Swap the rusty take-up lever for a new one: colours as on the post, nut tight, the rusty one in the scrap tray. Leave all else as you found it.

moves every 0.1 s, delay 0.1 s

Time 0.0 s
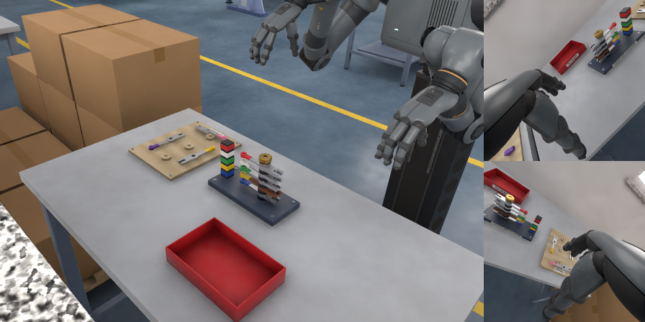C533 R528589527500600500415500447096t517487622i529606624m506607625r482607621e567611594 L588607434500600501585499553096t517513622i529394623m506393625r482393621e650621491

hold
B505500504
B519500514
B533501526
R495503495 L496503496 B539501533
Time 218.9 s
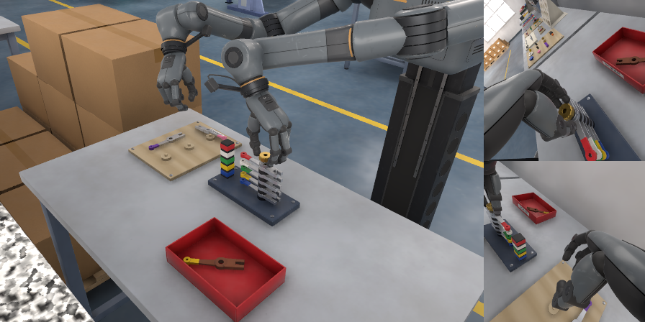C533 R468612493532595494463507407022t517520607i526573609m506544575r487540567e525587576 L517620447500600500424500565034t517478623i526428625m506428624r487460567e585552455

L501499500500492500500
hold
hold
Lt500499500i500501500m500501500
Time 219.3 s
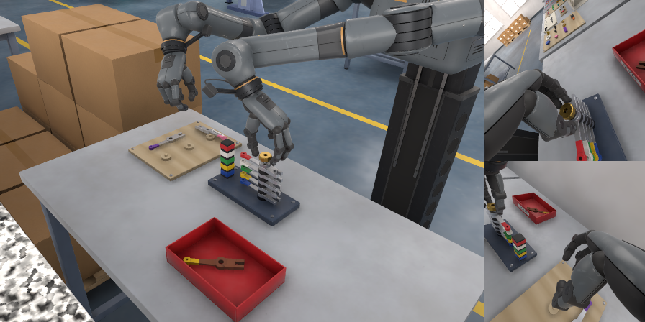C533 R468612493532595494463507407022t517520607i526573609m506544575r487540567e525587576 L517620447500600500416500554034t517478623i526428625m506428624r487460567e584552458

L499501500500501500500t500495500i500505500m500505500
L499501499500502500500
L500500500500502500500t500496500i500505500m500505500
Lt500496500i500499500m500505500
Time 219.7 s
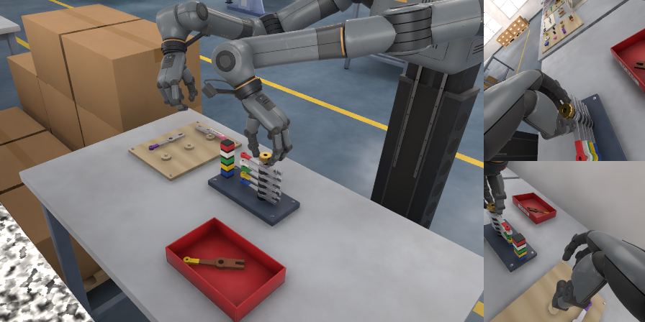C533 R468612493532595494463507407022t517520607i526573609m506544575r487540567e525587576 L517620447500600500417500556026t517474623i525431625m506432625r487460567e584553458

L500500500500503500500t500501500i500501500m500501500e502495496
L500500500500513500500t501495499i500505499m500502499r500500499e506490485
L500500500499525500500t501489497i499508498m500505498r500500497
L500500500499540500500t501490497i499507498m500505498
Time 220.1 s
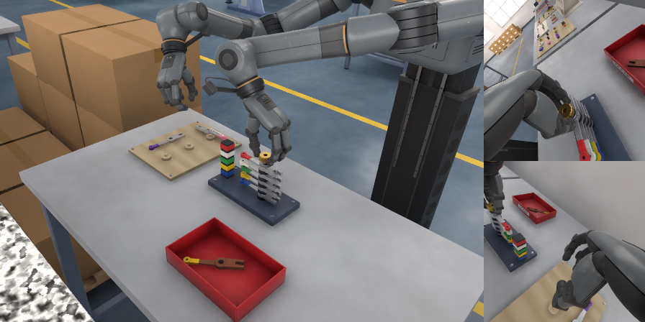C533 R468612493532595494463507407022t517520607i526573609m506544575r487540567e525588576 L517620447500600500426500567024t517473623i525432625m506433625r487460566e585551455

L500500500500551500500t501490497m500505498r500500497e520477460
L500500500500556500500t501489497i499507498m500506498r500500497
L501499500500557500500t501486496i499508498r500500497
L500499500500556500500t501484496m500507497r500500497e531479465
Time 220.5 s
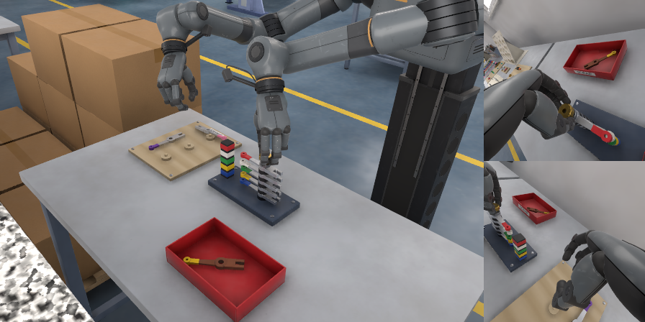C533 R469612493532595494463507407022t517520607i526573609m506544575r487540567e525587576 L517620447500600499492500600022t517472623i525433624m506434624r487460562e593542439

L500500500500556500500r500500497
L501499500500557500500e534485471
L501499500500557500500r500499498
L500500499500557500500e533492478
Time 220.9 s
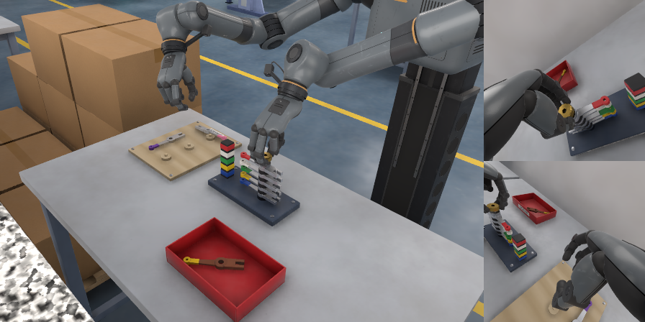C533 R468612493532595494463507407022t517520607i526573609m506544575r487540567e525587576 L518620447500600500570500572021t517471623i525433624m506434624r487459559e607535425

L500500499500555500500
L500499499500546501500i499509498r500499499e515487494
L500499500501537501500
L499499501501532500500
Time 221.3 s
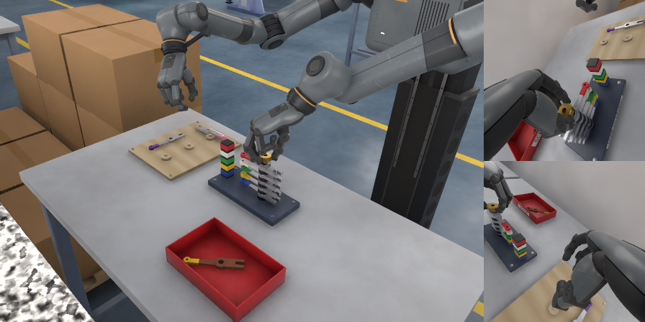C533 R468612493532595494463507407022t517520607i526573609m506544575r487540567e525587576 L518620447500600499600500505021t517471623i525432625m506434624r487458557e617530419

L499499501500527500500
L498498499499520501500e481472523
L498498499499514501500e489488512
L498498500499512500500e502509495
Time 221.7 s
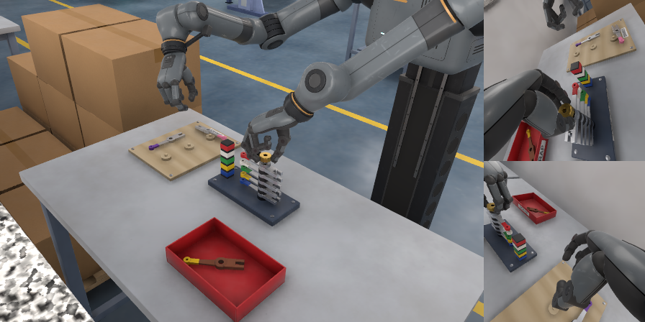C533 R468612493532595494463507407022t517520607i526573609m506544575r487540567e525587576 L518621446500600500595500469021t517472623i525433625m506434624r487458557e612519426

L499499500500512500500
L499499499500513500500
L499499499500513500500
L499499499499512499500
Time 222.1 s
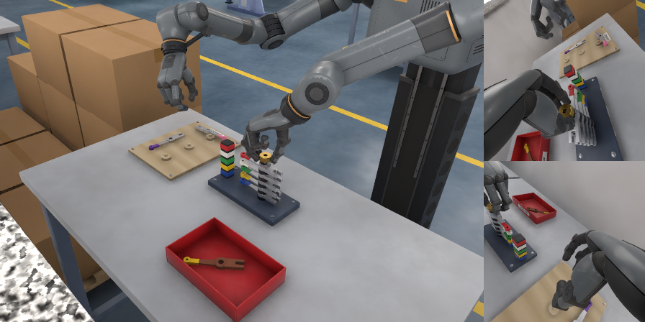C533 R469612493532595494463507407022t517520607i526573609m506544575r487540567e525587576 L518620447500600500588500452021t517472623i525433625m506435624r487458557e615526421

L499499499499512499500
L499500499500518500500e500523497
L500500498500530500500
L499500498499541499500
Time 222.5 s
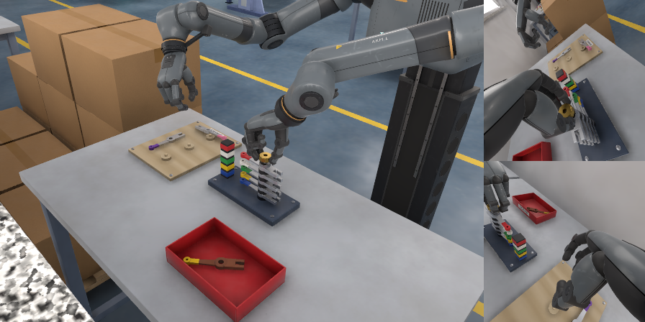C533 R469612493532595494463507407022t517520607i526573609m506544575r487540567e525587576 L518620447500600500568500427021t517472623i525433625m506435624r487458557e615540419

L499500498499549499500
L499501499499553499500
L500501499500547499500
L500500499500536499500
